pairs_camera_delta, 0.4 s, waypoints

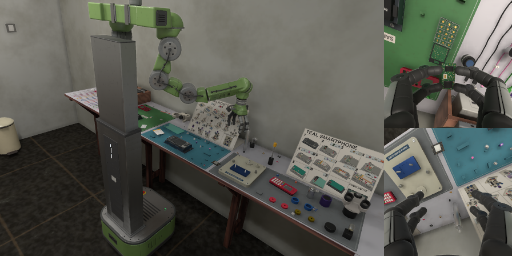R 266 -5 1409, -7 89 45, -44 -43 79, 92, tips 18 -54 146, 18 54 146, -18 54 146, -18 -54 146. L -525 -235 2006, -7 89 45, -94 -21 28, 20, tips 19 19 130, 18 -17 131, -18 -18 131, -18 18 131. Base. Camera 807, 7 -89 -45

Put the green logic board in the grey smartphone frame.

R: position x=+1 y=+1 z=-1 rotation rx=+0.2 ry=+0.0 rz=+0.1 grip=+1 thumb thumb_x=+0 thumb_y=-1 thumb_z=+0 index index_x=+0 index_y=+0 index_z=+0 middle middle_x=+0 middle_y=+0 middle_z=+0 ring ring_x=+0 ring_y=+0 ring_z=+0 | L: position x=+1 y=-1 z=-2 rotation rx=+0.2 ry=+0.0 rz=+0.1 grip=-15 thumb thumb_x=+0 thumb_y=-3 thumb_z=-1 index index_x=+0 index_y=+8 index_z=-4 middle middle_x=+0 middle_y=+9 middle_z=-5 ring ring_x=+0 ring_y=-10 ring_z=-5 | base forward=-18 left=-64 turn_left=+0.0
